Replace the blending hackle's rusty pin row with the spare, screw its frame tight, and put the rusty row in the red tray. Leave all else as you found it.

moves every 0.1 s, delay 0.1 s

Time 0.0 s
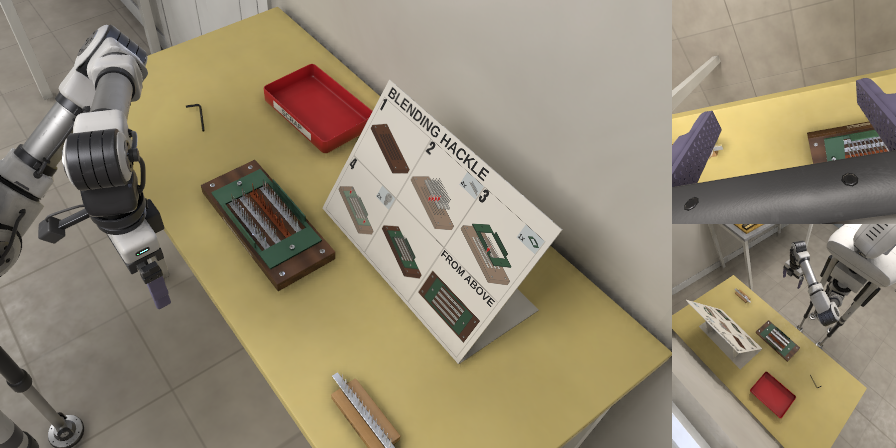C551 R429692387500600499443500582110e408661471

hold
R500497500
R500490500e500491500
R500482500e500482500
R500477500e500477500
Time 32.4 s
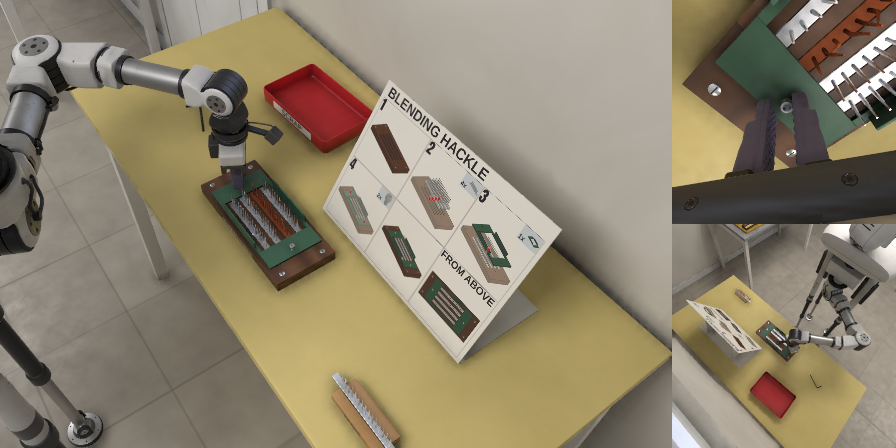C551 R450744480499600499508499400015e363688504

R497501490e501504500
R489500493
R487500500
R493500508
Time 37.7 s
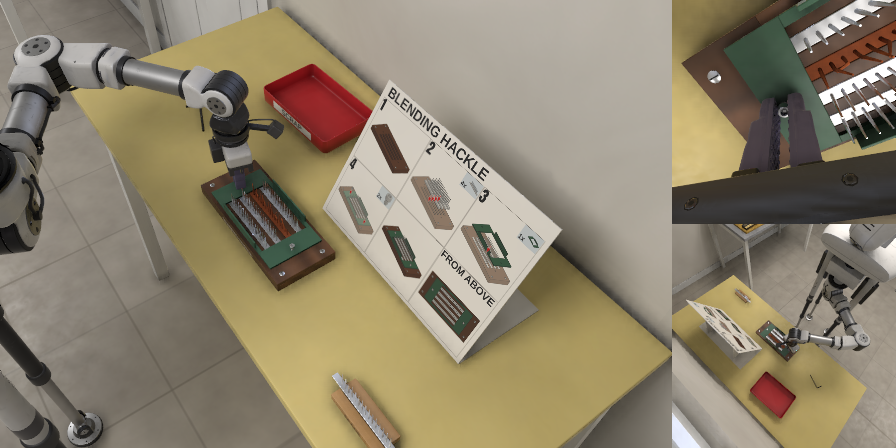C551 R450744479500600500552500414009e363687504

R500499500501439500500
R500500500500439499500e498498500
R500500500500439499500
R500500500500443500500
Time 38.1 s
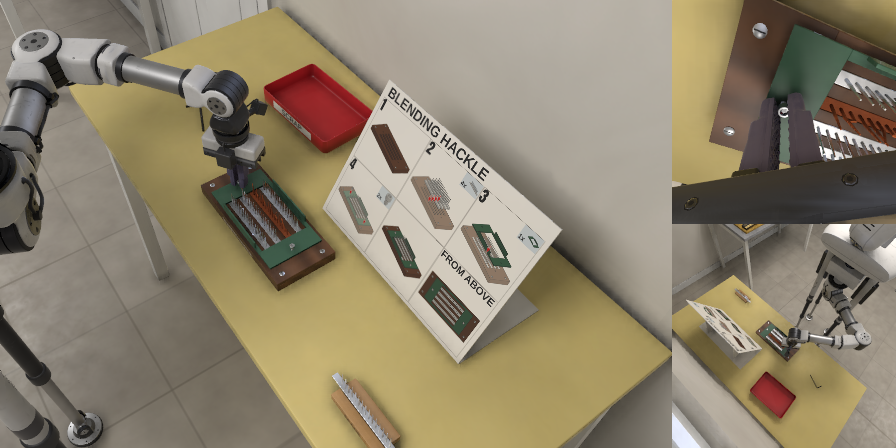C551 R450744479500600500599500485009e362685504

R500500500500464500500
R500499500500486500500
hold
R501500500
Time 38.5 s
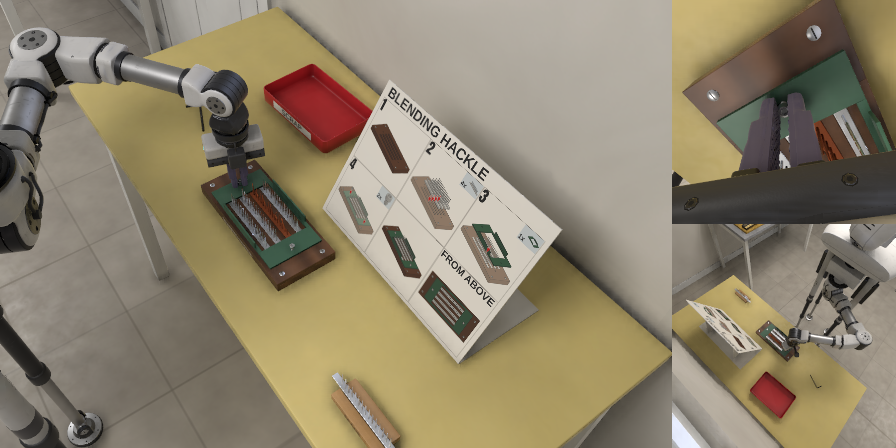C551 R450744479500600500596500529009e362684504

R501501500500500500510
R500500499500500500506
hold
hold
R501500500
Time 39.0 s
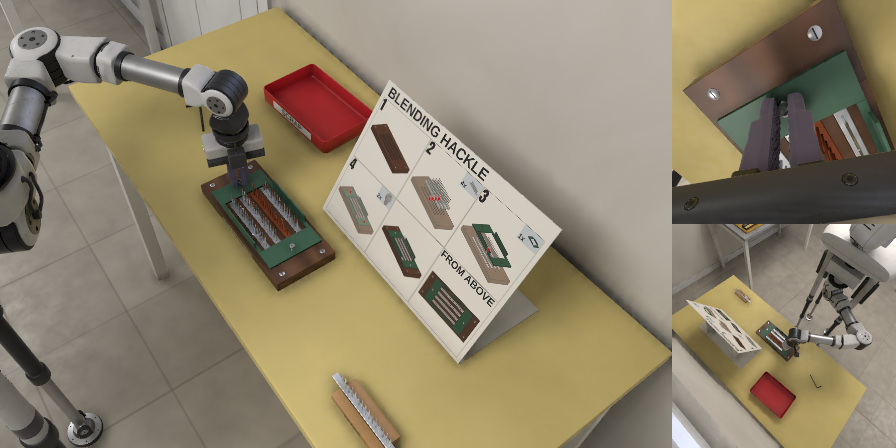C551 R450744479500600500596500529014e362684504

hold
R500499500
R500489499
R500477497
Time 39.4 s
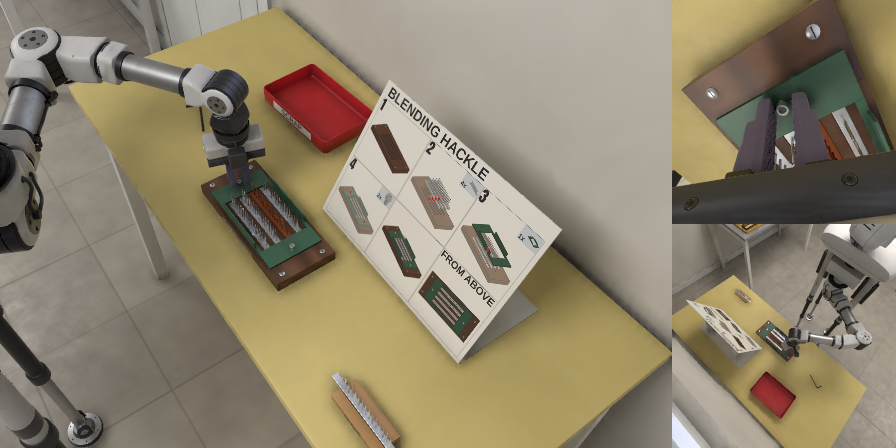C551 R450744479500600500596500529015e363684504

R500470489500498500500
R501470479500496500500
R503478466500489500500
R503488457500483500500
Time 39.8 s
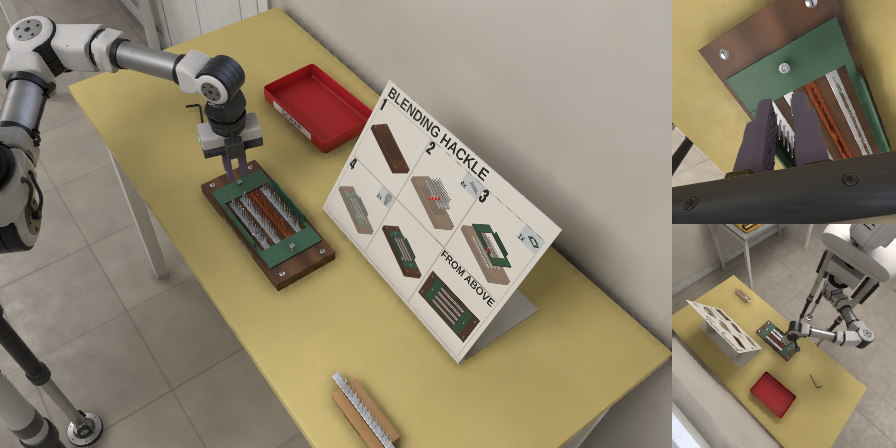C551 R450732473500600500594500533015e364678503

R503499454500481500500
R502506458500483500500e522496498
R502512470500489500500
R501515483
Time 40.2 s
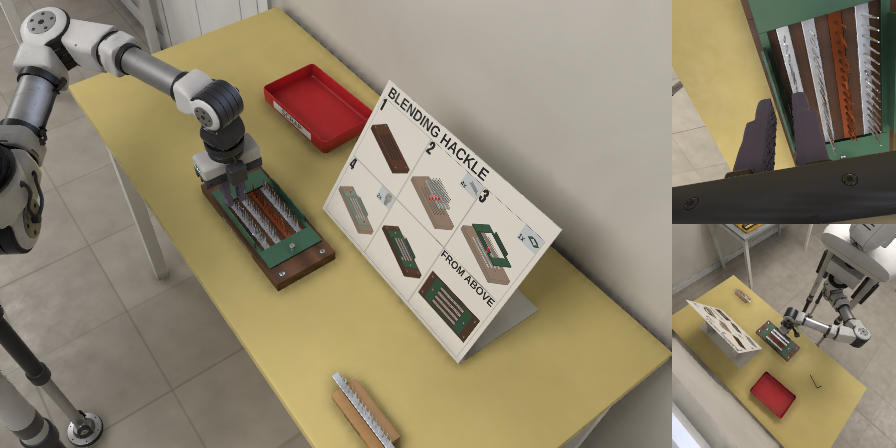C551 R451733453500600501583500556015e374673502

R501511493
hold
R500500500
hold
R500502500500500500497
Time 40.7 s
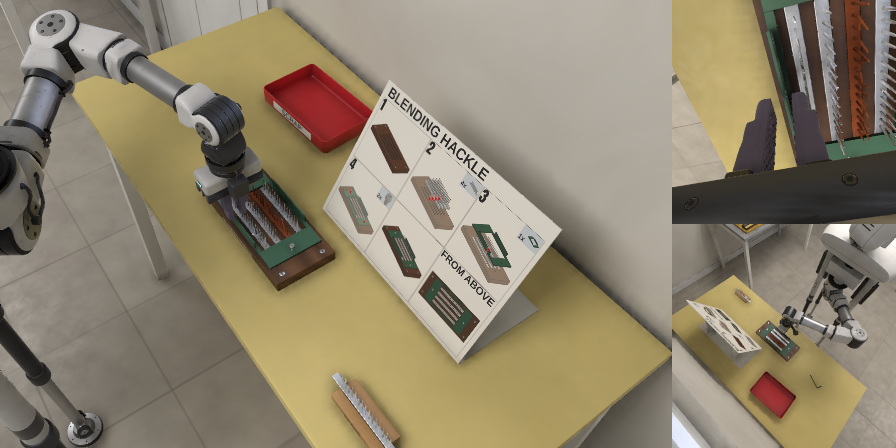C551 R451735452500600500582500557015e376674502

R500512501
R499521501
R499522500499501500500
R499516500
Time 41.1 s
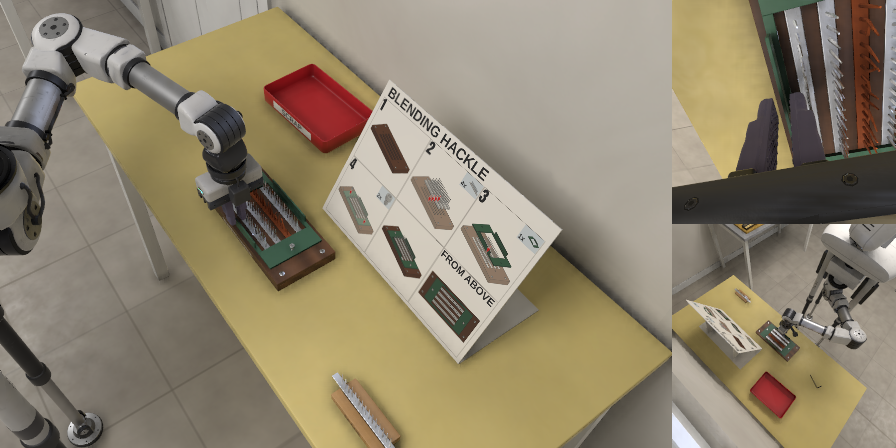C551 R451742452500600500582500557012e376677502

R500508500
hold
hold
R500500500500500500488
hold
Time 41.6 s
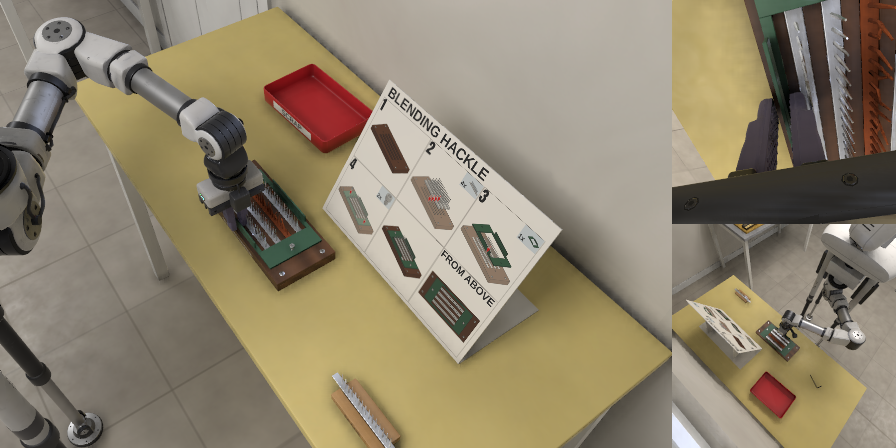C551 R451744452500600499583500556012e376678503

hold
hold
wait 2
R500498500
R500495500
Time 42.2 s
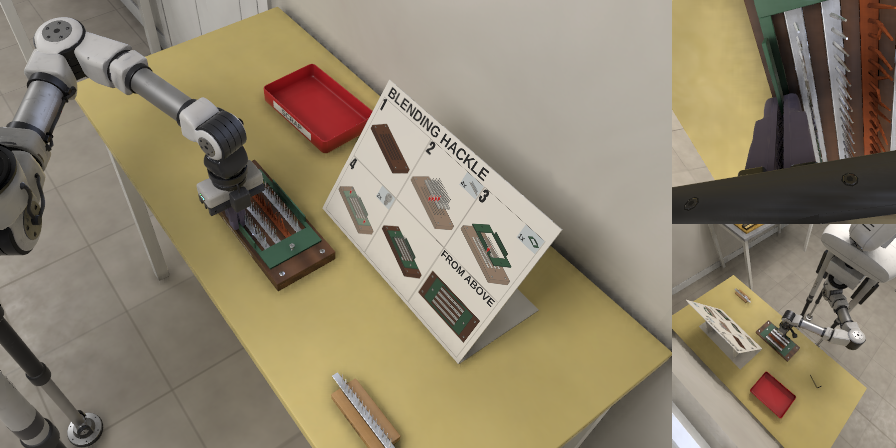C551 R451744452500600499583500556003e376678503

R500493500
R500493500
R500493501
R500493501
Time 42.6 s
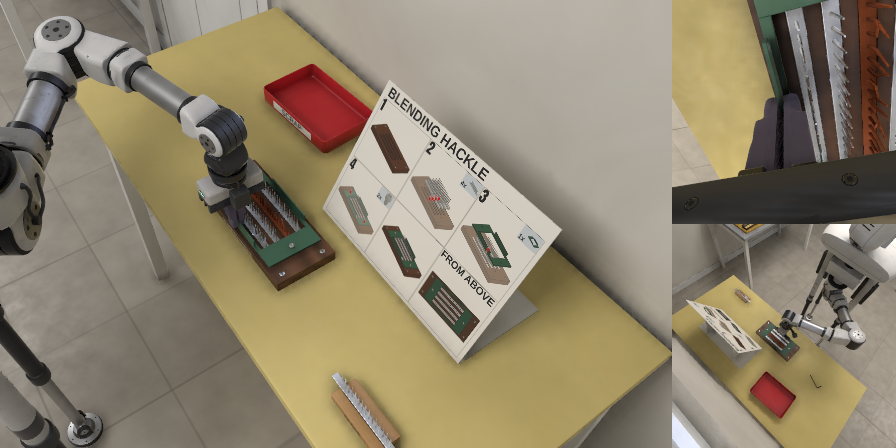C551 R451742452499600499583501556003e376678502

R501493500
R501495500501500499500
hold
hold
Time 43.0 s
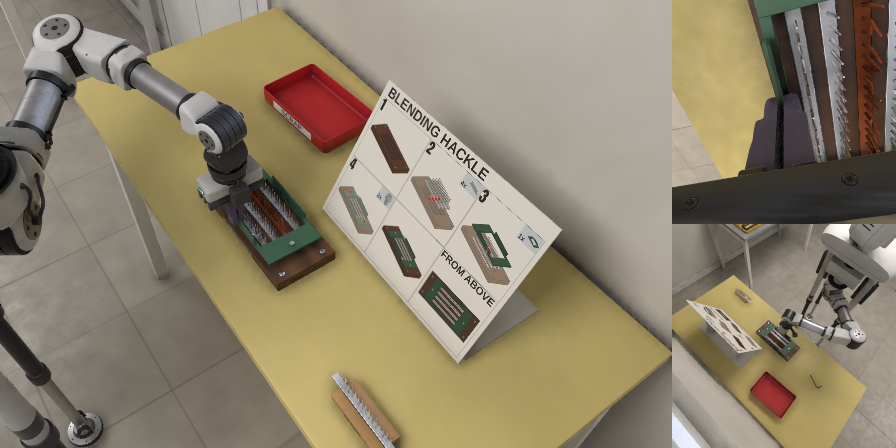C551 R451741452499600499583501556003e376677502

hold
R500487500
R499475500501500498500
R498468502
R494469505
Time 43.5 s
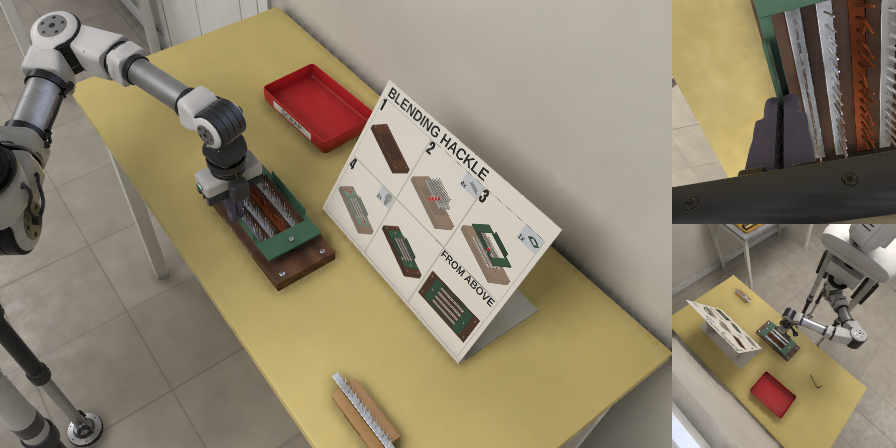C551 R451736452500600500583500556003e375674502

R485476514e478496499
R475484524
R467492531
R463496533
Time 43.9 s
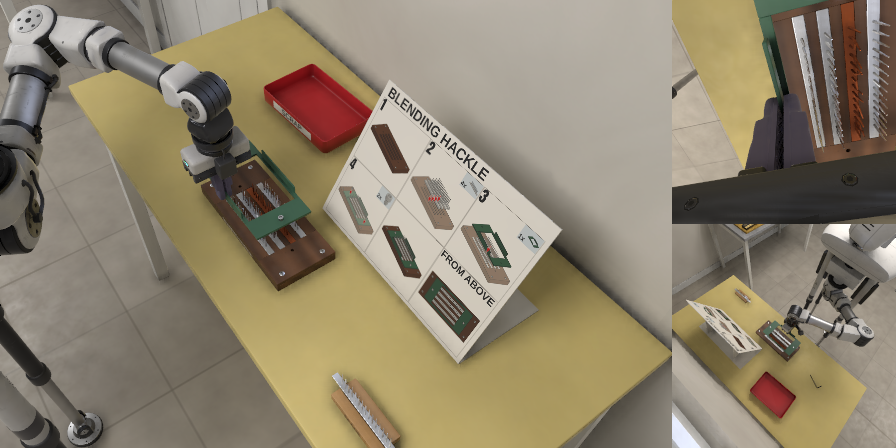C551 R445726458500600500583500556003e365672502

R461499535
R460500536
R459501537e447513485
R459501537501499499500e450514482
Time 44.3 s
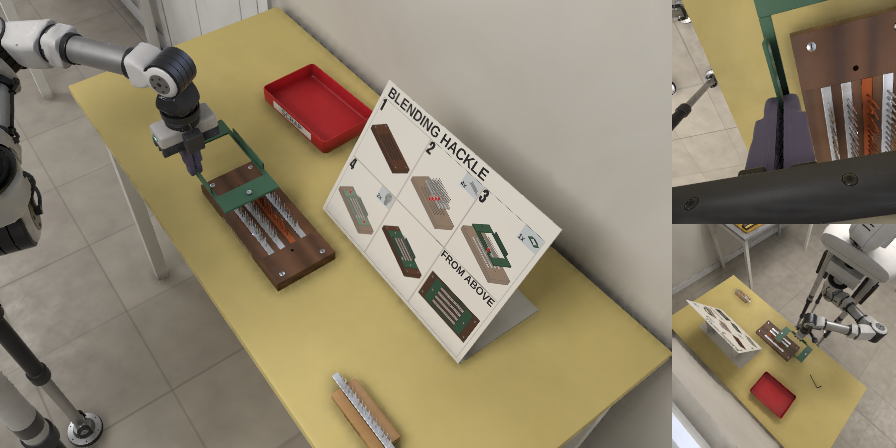C551 R429726472501600500583500556003e342675499

R460501537e453515480
R460500537
R461501536
R462503534
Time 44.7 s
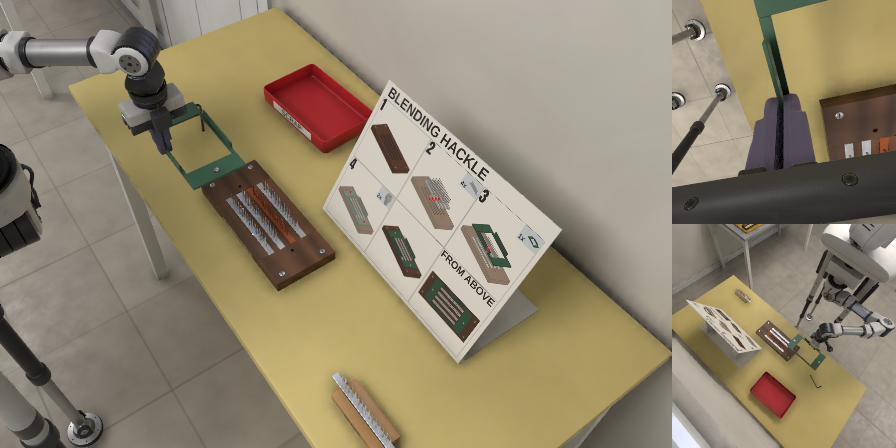C551 R410727490501600500583499556003e318683488

R466508531
R470513528
R475520523
R481524518
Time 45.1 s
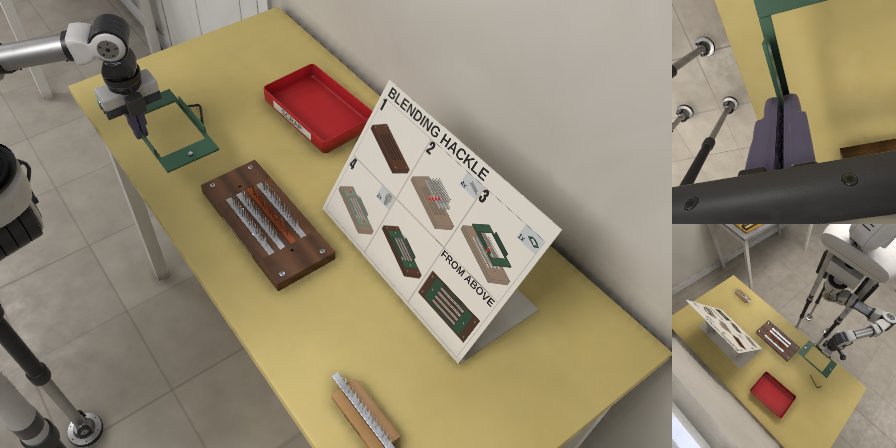C551 R397731502501600500583499556003e309686483

R488526512
R493527507501500499500
R497524503
R498520501e498515497
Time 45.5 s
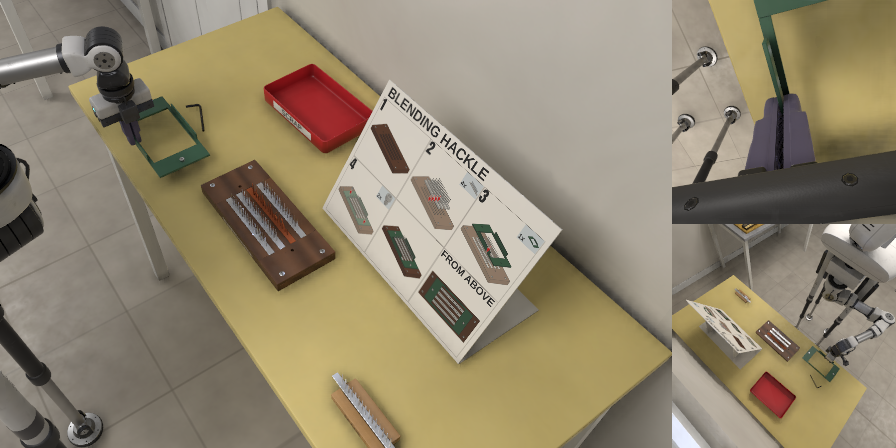C551 R392743508501600501582499557003e305692479

R500513500
R500507499
R500503500
R500502500
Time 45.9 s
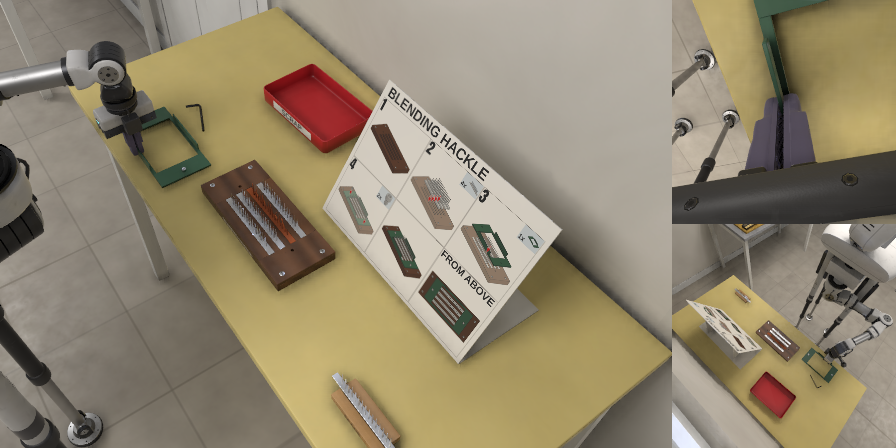C551 R391750508501600501582499557003e305697478

R500501500500500500500
R500501500
R500501500500500501500
hold
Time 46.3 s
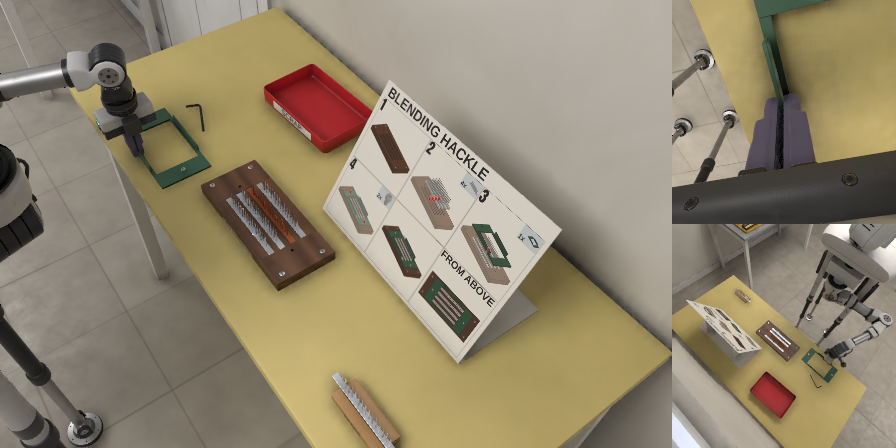C551 R391750508501600501583499556003e305697479

hold
R500499500500500499500
hold
hold
hold
R500498500
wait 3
R500500500500500500511
hold
hold
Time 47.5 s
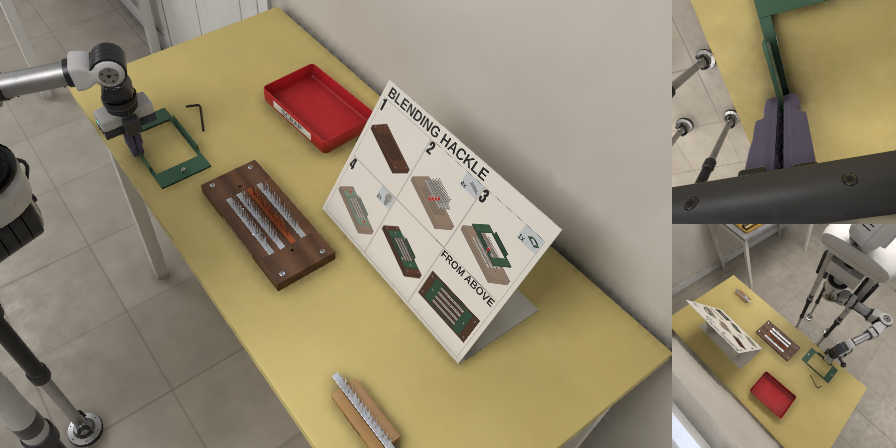C551 R391750508501600500583499556003e305697479

hold
hold
hold
R500498500
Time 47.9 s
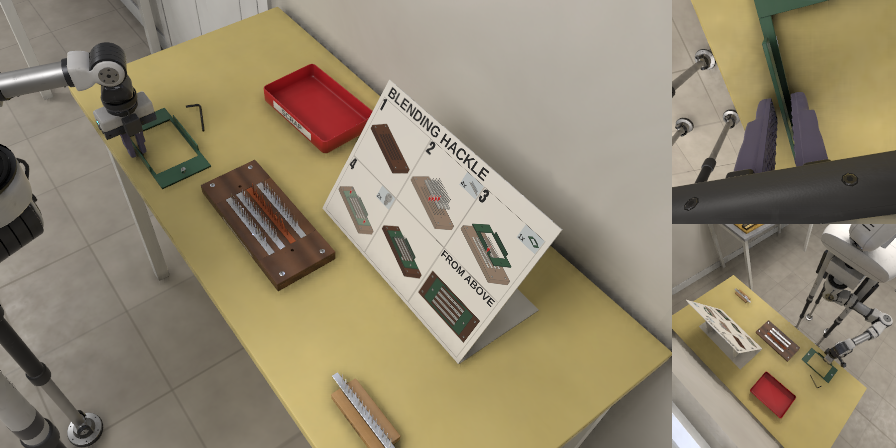C551 R391750508501600500583499556014e305697479

R500489499500500501500
R501478499
R505470498
R509467495
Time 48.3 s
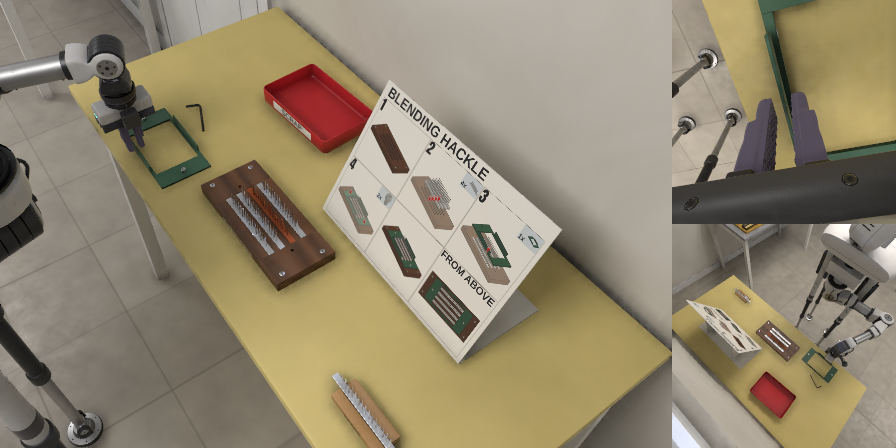C551 R391744508500600500583500556014e305694479

R518468489
R528473483
R537482477
R542489474
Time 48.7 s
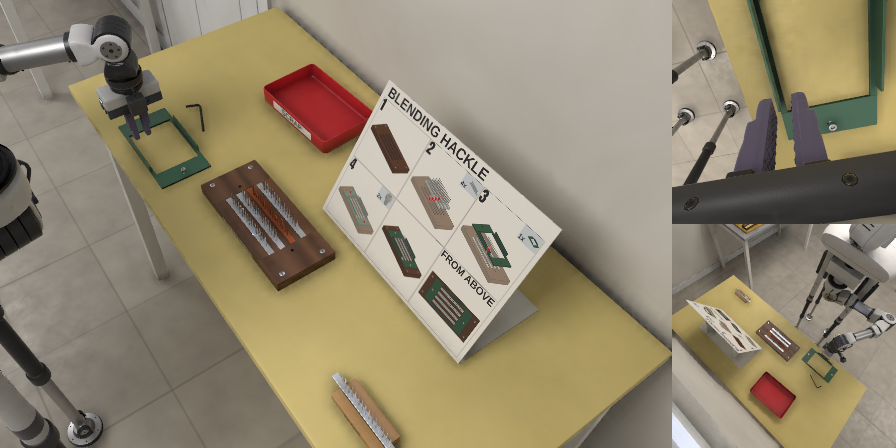C551 R402731501500600501583500556014e314685486

R545495472e539493525
R546498472
R547500471
R547500471
